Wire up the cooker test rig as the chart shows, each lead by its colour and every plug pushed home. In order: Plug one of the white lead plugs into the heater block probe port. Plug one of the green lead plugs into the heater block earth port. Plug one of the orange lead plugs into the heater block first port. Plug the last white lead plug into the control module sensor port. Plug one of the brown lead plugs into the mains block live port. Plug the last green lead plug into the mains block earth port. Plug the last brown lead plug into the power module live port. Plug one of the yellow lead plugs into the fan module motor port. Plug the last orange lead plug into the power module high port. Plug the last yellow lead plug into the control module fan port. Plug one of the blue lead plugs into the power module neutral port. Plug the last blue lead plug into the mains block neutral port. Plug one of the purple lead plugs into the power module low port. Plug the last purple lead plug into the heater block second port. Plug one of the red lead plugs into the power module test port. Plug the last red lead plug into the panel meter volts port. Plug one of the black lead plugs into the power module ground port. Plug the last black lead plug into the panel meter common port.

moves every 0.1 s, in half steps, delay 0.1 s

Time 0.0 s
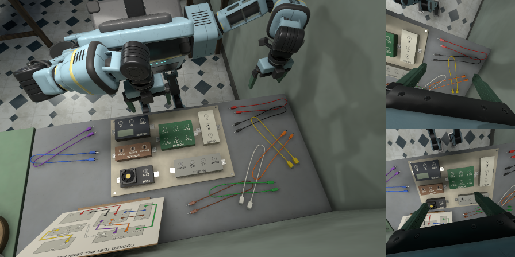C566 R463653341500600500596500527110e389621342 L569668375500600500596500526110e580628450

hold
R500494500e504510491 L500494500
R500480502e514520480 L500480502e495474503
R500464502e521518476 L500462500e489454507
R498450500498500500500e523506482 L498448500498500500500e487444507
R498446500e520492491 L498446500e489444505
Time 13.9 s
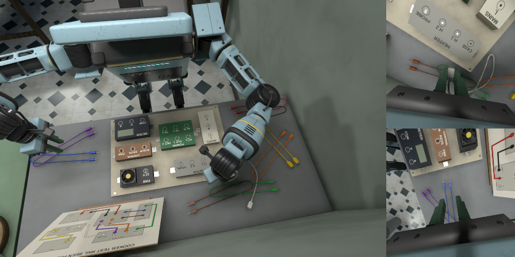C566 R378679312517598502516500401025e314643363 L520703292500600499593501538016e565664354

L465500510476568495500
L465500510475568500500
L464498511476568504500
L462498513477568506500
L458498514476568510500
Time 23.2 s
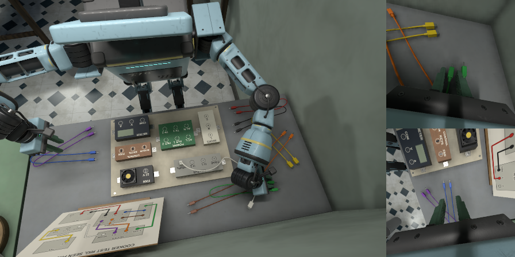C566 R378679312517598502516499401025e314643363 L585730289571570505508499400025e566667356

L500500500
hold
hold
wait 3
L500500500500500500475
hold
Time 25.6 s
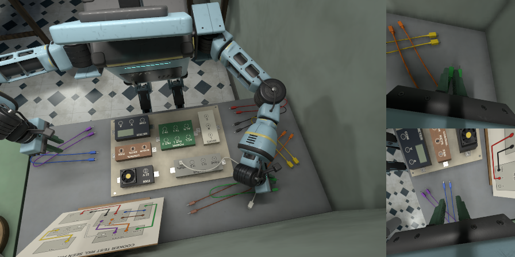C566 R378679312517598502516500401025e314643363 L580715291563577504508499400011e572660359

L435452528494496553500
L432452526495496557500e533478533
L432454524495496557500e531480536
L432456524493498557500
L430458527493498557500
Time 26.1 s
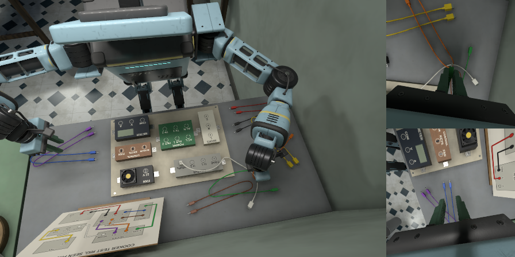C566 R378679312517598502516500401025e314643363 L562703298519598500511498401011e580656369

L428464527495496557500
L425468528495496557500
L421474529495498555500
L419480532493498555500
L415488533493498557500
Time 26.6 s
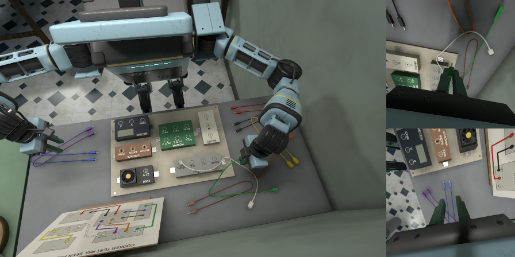C566 R378679312517598502516499401025e314643363 L542695305470595494514498401011e586659379

L414496535493498557500e522524550
L414514535495498557500
L422534533494498553500
L451558520496498536500
L481572509500498516500
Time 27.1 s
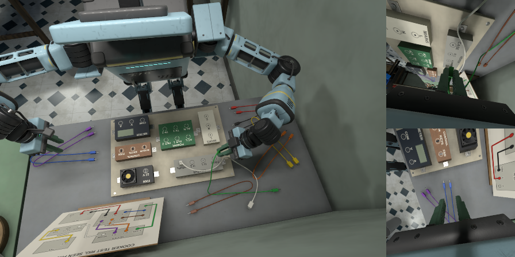C566 R378679312517598502516499401025e314643363 L522701313432572489516499401011e590668390

L498566500
L500546500
L500524500
hold
hold
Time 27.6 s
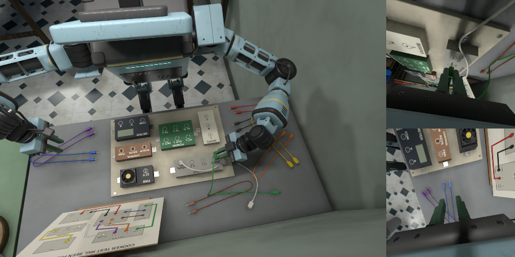C566 R378679312517598502516499401025e314643363 L522711313430571489517500401011e590672391

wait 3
L500502500
L500506500498500500500
L502508500499500502500
L502508500
L502508500
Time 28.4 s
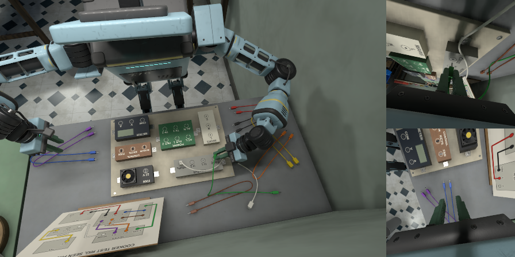C566 R378679312517598502516499401025e314643363 L522712313430570488517500401011e590673391

L500510500
L500510500
L500510500
L500508500
L500510500
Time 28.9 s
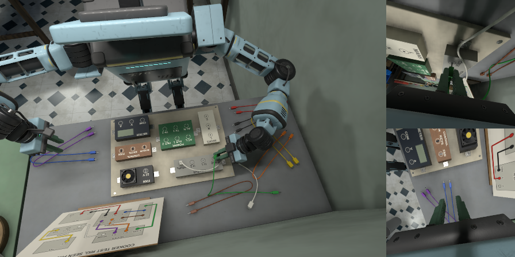C566 R378679312517598502516499401025e314643363 L523714313430570488517500401011e589673392

L498514500
L498518500
L498522500
L498526500
L500502498500500500500
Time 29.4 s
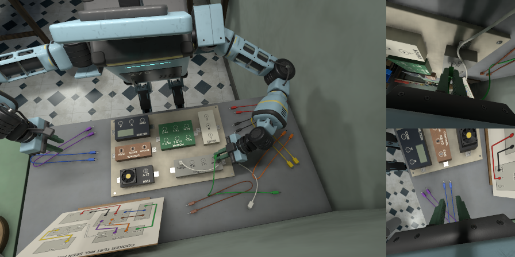C566 R378679312517598502517499401025e314643363 L523714313429569487517499401011e589674392

L498502499501500498500
hold
L498500499
hold
L498500499
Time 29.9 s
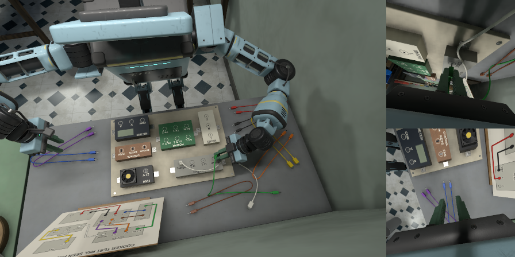C566 R378679312517598502516499401025e314643363 L523715313430570488516500401011e589674392

hold
L496504499500500500500
L496508499
L496512499
L496514499
L496516501
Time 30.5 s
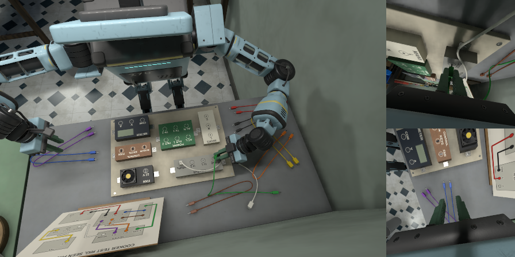C566 R378679312517598502516499401025e314643363 L523715313430570488516500401011e589674392

L498518500
L498520500
L498524499
L496528499
L496532501
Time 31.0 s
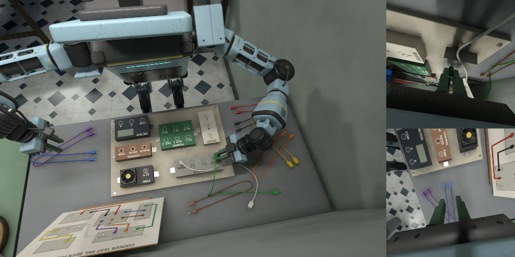C566 R378679312517598502516499401025e314643363 L523716313428569488516499401011e589675392

L501502498500500500500
hold
hold
hold
hold
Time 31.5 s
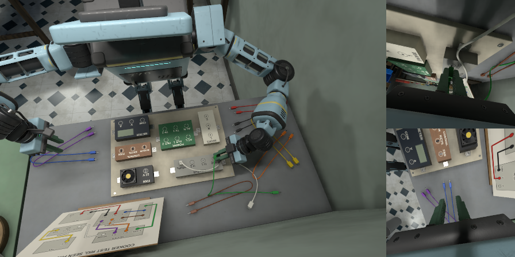C566 R378679312517598502516499401025e314643363 L523716313428569488516499401011e589675392

L503500497500500500510
L503500497500500500506
hold
hold
L500500500500498500483
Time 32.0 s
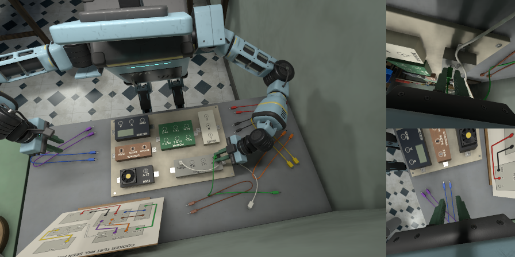C566 R378679312517598502516499401025e314643363 L523716313428569488516500401017e589675392

L500500500
hold
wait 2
L501504498
L501508498
L501514498
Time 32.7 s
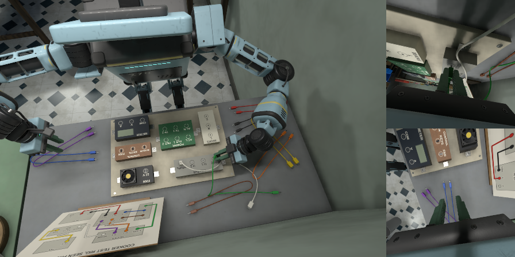C566 R378679312517598502516499401025e314643363 L523716313428568488516500401011e589675392

L502516500
L502520500500500498500
L502522500
L502526500
L502530500503500495500
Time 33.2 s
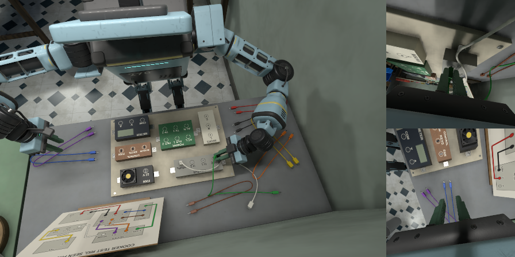C566 R378679312517598502516499401025e314643363 L523717313427567488516499401011e589676392

L502530501505500495500
L502530501505500495500
L505534503
L501502498500500500500
hold
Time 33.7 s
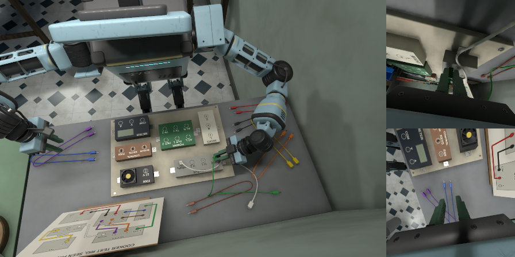C566 R378679312517598502516499401025e314643363 L523718313426567489515500401011e588677392

hold
hold
hold
L501502498500498498514
hold
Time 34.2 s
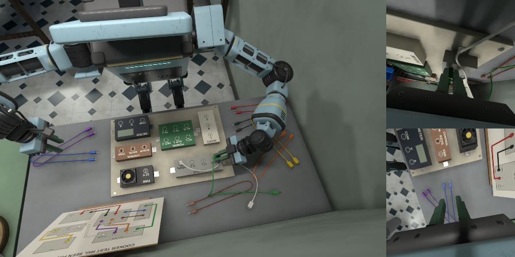C566 R378679312517598502516499401025e314643363 L523718313427568489516501401021e588676392

L500500500500500500500
hold
L504496501
L517486502
L536470504
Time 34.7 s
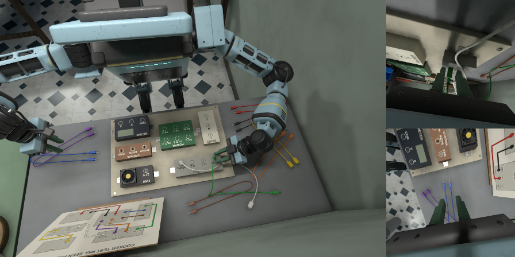C566 R378679312517598502516499401025e314643363 L525717313427568489516501401025e589676392

L556448509
L568432510501500498500
L575426511504498491500
L571430512509494479521
L561438514514492466500
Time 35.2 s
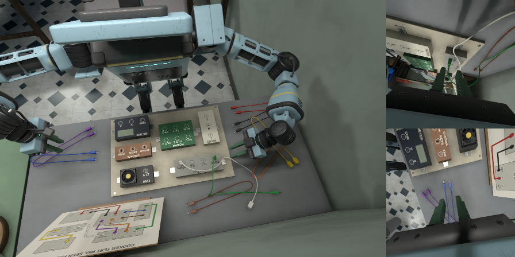C566 R378679312517598502516499401025e314643363 L542700316433573489518502402026e593667397

L556460520520490456500e504458489
L566494527522488454500
L576518533521488452500
L576528535523490451500
L574526534523490451500
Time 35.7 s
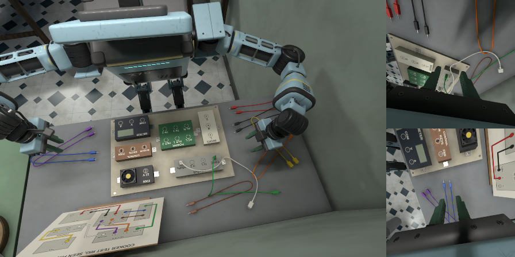C566 R378679312517598502516500401025e314642363 L560698323470595501531511406046e594660397

L572524534521490452500
L572524534521490452500
L572522534521490452500
L572522534521488452500
L572520534521488452500
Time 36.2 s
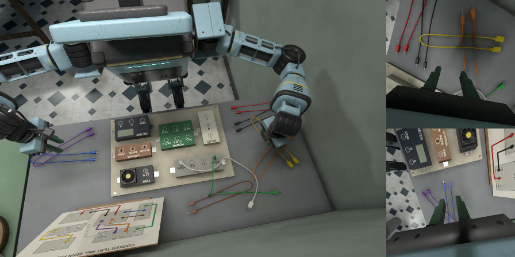C566 R378679312517598502516499401025e314642363 L580704333512597519546512412046e594659396

L572520536521490452500e498496492
L572520536523490451500e500482492
L574522536521490452500e500474490
L574528536521490452500e496480484
L572536534520490454500e493494481
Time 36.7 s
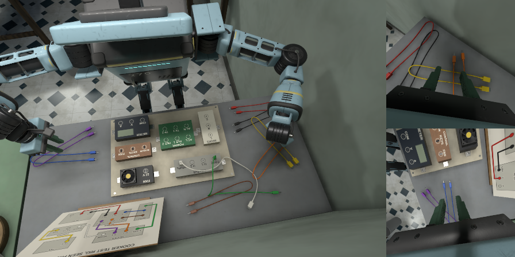C566 R378679312517598502516499401025e314643363 L600710342549577540559505419046e593655393

L559550531517492461500e493510479
L540556521511494471500
L519550510
L505538503501500496500
L500520502
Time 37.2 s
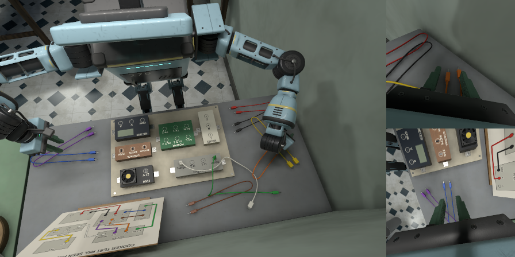C566 R378679312517598502516499401025e314643363 L609723347562561550563499423046e591659389

L500506500
L500500500500500502500
hold
hold
L500502500500500500479
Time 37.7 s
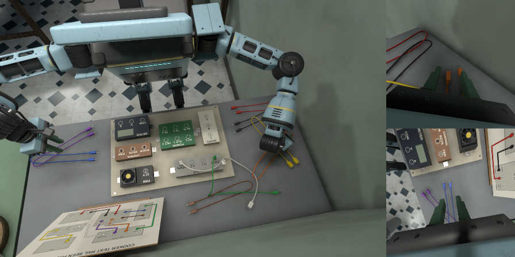C566 R378679312517598502516499401025e314643363 L609724347561561550563500423046e591660389

L500506500500498500500
L500508500500496500500
L500508500500496500500
L500510502500496500500
L500510502500496500500
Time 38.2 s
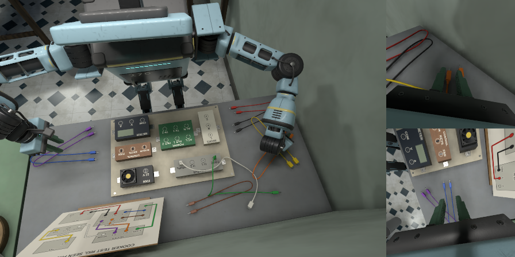C566 R378679312517598502516499401025e314643363 L609726347560561552565500424025e591661388

L500510500500496500500
L500510500500496500500
L500510500
L500510500
L500508500
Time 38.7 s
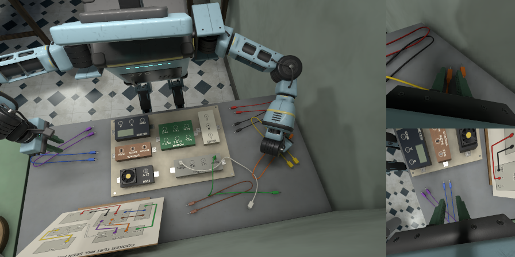C566 R378679312517598502516499401025e314643363 L609728347559561553567500426025e590662387

L500508500
L500510500
L500510500
L500510500
L500500500
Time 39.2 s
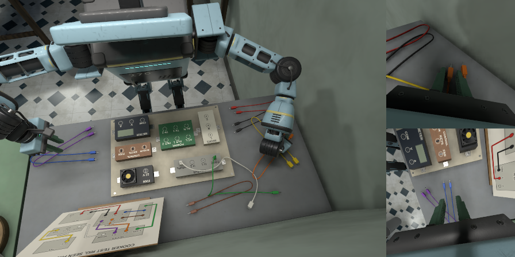C566 R378679312517598502516499401025e314643363 L609730347559561553568500426025e590663386

hold
hold
hold
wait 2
L500500500500500500475
hold
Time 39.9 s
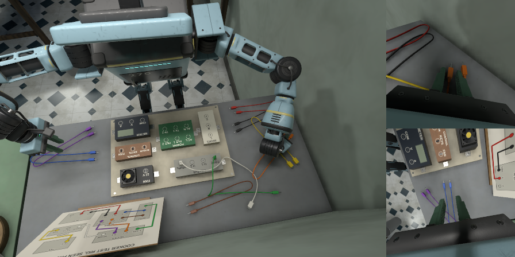C566 R378679312517598502516499401025e314643363 L609730348559561553567500426021e590663386

hold
hold
hold
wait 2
L500488500
L500470500
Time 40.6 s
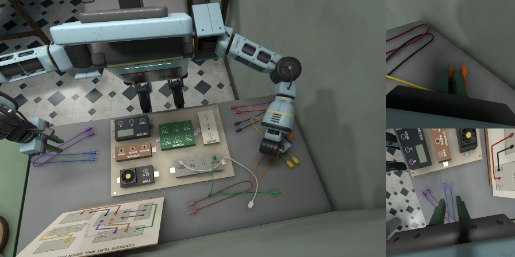C566 R378679312517598502516499401025e314643363 L609729347559561553567500426011e590663387

L500454500
L500444500
L500456500500498500500
hold
hold
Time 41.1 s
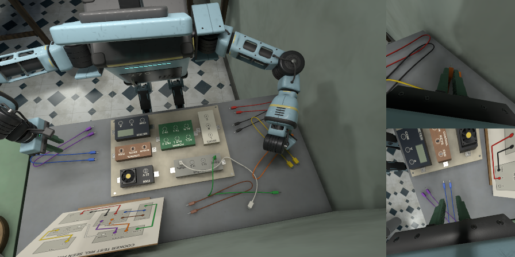C566 R378679312517598502516499401025e314643363 L609719347558561553568500426011e592659389

hold
L470490495490494500500e499484496
L437480486476488504500e501472498
L415472479467482508500e501466498
L404472478461476509500e502464500
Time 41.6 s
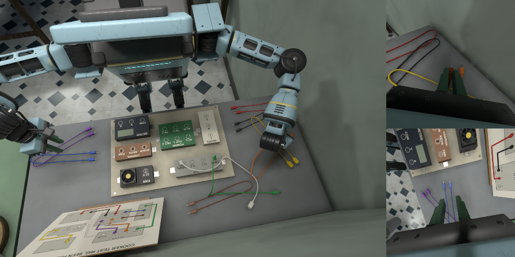C566 R378679312517598503516500401025e314643363 L598716345553570548573491432011e592654389

L399468475455472511500e500462500
L399470475453470511500e501474504
L403470474451470512500e501484506
L406472475453472511500e501492506
L407468473451472512500e501490506
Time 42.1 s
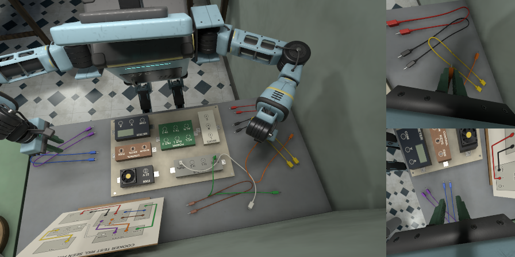C566 R378679312517598502516500401025e314643363 L572707338536590525589475461011e592648390

L409470472451470512500
L411474472453470511500
L411472472453472509500
L409478472451472510500
L407482471451472512500e487492472
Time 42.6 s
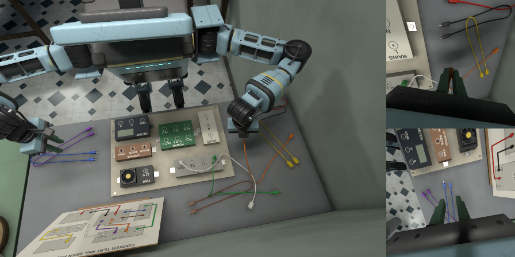C566 R378679312517598502516499401025e314643363 L548700331526596491597474498011e591646388

L405490465453474511500e479494456
L406494459453474509500e469500440
L404498451453472509500e457506424
L405498447453474511500e448510418
L406502444457476510500e438514414
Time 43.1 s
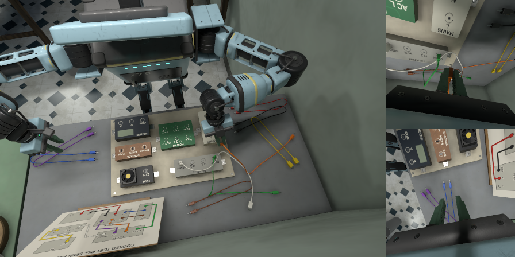C566 R378679312517598502516500401025e314643363 L523698320524587457595489531011e582647370

L413510447463478509500e429520416
L440536465477486506500e443530442
L473560484e476538475
L495560495496500501500e492536494
L500544500e498524499
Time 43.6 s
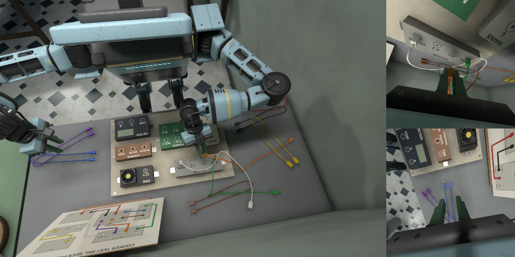C566 R378679312517598502517500401025e314643363 L510708311526579445591500542011e570654357

L500522502
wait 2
L500500500
hold
L500504500
L500508500
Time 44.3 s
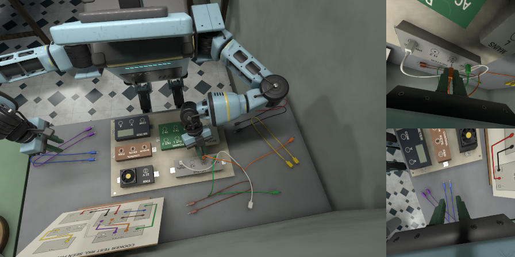C566 R378679312517598502516499401025e314643363 L510711312526579444591500542011e570656357

L502508500
L500508502
L500508502
L500508500
L500508500
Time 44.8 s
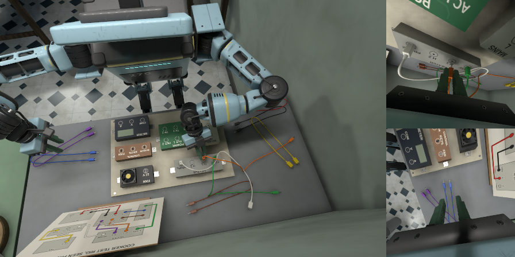C566 R378679312517598502516499401025e314643363 L510713312526579444591500542011e570657358

L500510500
L500510500
L500510500
L500510500
L502510500
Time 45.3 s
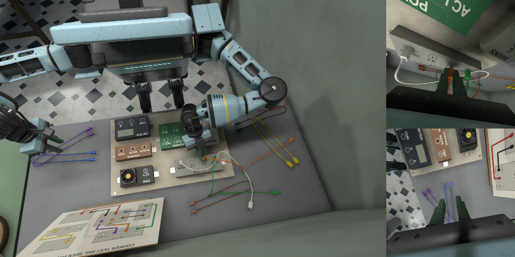C566 R378679312517598502516499401025e314643363 L510716312526579444591500542011e570659358

L502512500
L502514500
L500514500
L502516500
L502518500
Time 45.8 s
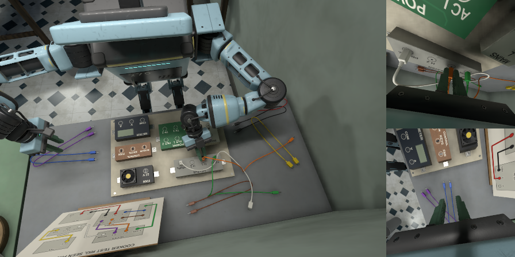C566 R378679312517598502516499401025e314643363 L510717312526578443591500542011e570660358

L502522500
L502524500
L502520500
L500502500502500501500
hold
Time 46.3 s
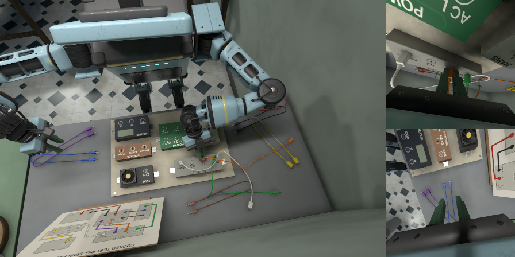C566 R378679312517598502516499401025e314643363 L510719312526578443591500542011e570661358

hold
hold
hold
hold
L500502500502500500514
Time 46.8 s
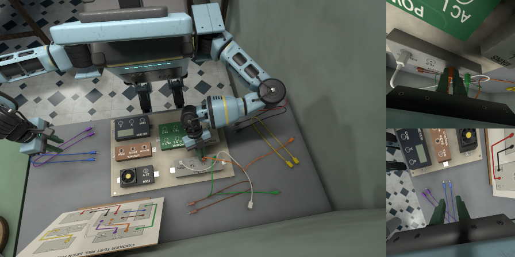C566 R378679312517598502516499401025e314643363 L510719312526579444591500542011e570661358

hold
hold
hold
L500492502
L498474507
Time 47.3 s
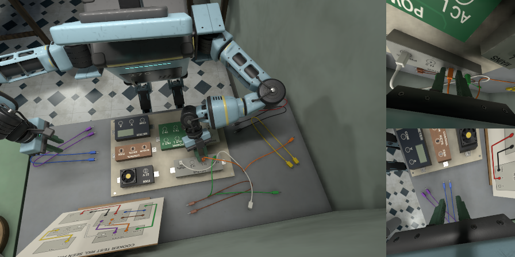C566 R378679312517598502516499401025e314643363 L510718312526579444591500542025e570661358

L493450514
L489422523500500502500e501458498
L493408522503496503500e500448498
L505410511510484506500e498448499
L523432492519470510521
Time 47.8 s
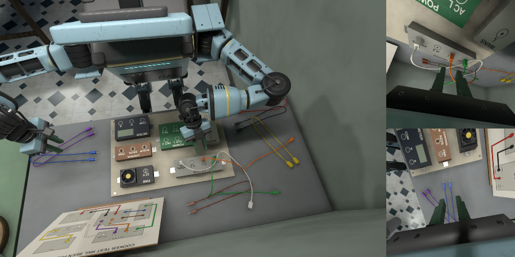C566 R378679312517598502516499401025e314643363 L509699316526581448589501546025e570650357

L544466471527456516500
L558492459528448522500
L559502455526446525500
L553504456525446527500
L548504460522444530500
